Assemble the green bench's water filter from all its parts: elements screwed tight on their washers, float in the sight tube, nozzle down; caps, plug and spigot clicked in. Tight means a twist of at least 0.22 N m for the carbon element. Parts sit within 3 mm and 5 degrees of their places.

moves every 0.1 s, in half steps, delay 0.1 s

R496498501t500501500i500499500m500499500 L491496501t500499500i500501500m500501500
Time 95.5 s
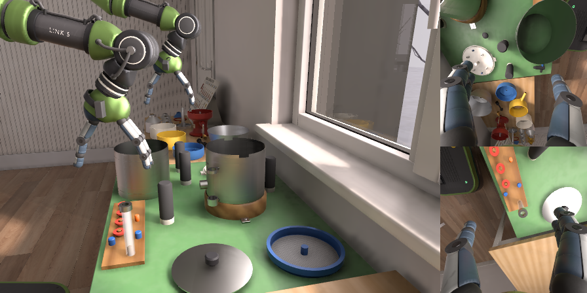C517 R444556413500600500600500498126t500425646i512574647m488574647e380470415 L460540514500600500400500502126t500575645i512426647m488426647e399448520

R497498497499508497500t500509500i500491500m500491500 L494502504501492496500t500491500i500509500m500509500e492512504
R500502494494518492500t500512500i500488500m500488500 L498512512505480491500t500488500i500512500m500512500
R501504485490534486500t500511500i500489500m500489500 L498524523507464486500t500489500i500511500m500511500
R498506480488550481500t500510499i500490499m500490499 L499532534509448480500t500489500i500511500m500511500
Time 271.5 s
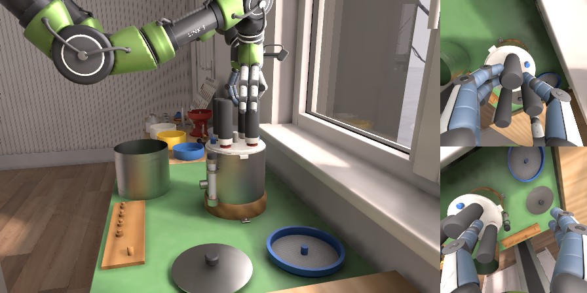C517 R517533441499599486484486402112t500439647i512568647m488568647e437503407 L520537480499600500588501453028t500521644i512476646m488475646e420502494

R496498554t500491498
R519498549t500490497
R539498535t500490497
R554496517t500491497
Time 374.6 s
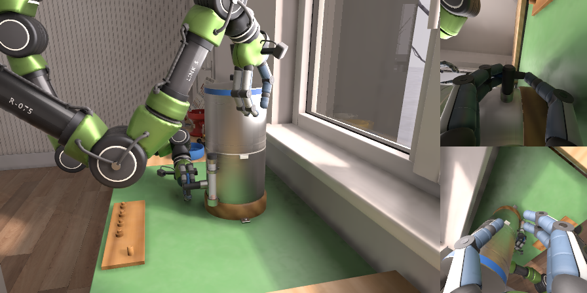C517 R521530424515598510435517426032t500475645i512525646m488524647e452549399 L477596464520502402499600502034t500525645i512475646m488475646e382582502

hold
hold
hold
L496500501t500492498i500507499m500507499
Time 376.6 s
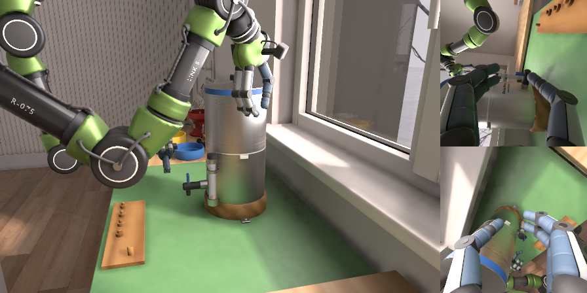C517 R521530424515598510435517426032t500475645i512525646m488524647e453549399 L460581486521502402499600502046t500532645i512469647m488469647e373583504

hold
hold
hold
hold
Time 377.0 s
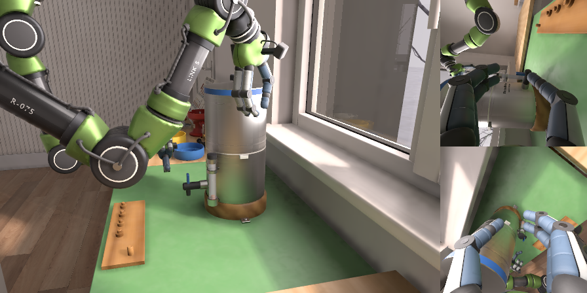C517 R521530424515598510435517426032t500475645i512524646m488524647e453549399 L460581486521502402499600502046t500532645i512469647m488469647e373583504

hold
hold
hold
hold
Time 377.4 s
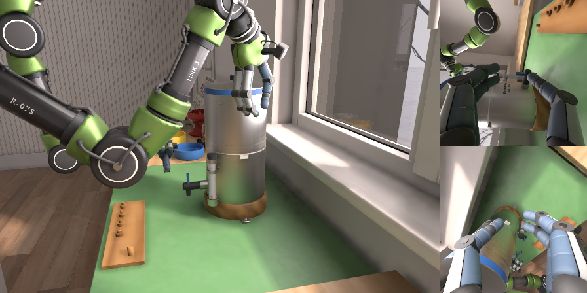C517 R521530424515598510435517426032t500475645i512524646m488524647e453549399 L460581486521502402499600502046t500532645i512469647m488469647e373583504

done
